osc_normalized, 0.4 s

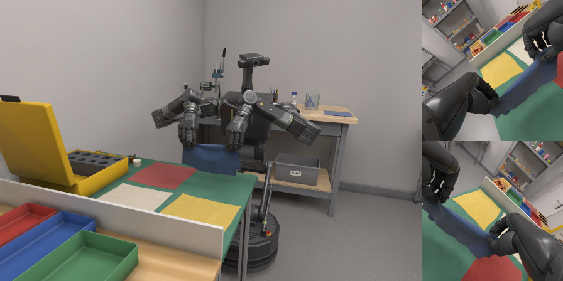R 576 -121 959, 3 6 -100, 98 21 5, 1, tips 16 44 122, 21 58 125, 5 60 124, -13 56 122, -27 57 109. L 562 40 959, 3 -9 -100, -99 10 -4, 0, tips 15 -38 125, 21 -53 126, 4 -52 126, -13 -47 121, -27 -49 109. Base. Camera 1589 303 1307, -91 -31 -29, -33 95 2

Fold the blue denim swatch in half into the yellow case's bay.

[0.146, -0.191, 0.084, -0.016, -0.013, 0.070, 1.00, 0.000, 0.000, 0.000, 0.000, 0.000, 0.000, 0.000, 0.000, 0.000, 0.000, 0.000, 0.000, 0.000, 0.000, 0.000, 0.078, -0.203, 0.083, -0.025, -0.006, 0.067, 1.00, 0.000, 0.000, 0.000, 0.000, 0.000, 0.000, 0.000, 0.000, 0.000, 0.000, 0.000, 0.000, 0.000, 0.000, 0.000, 0.000, 0.000, 0.000]
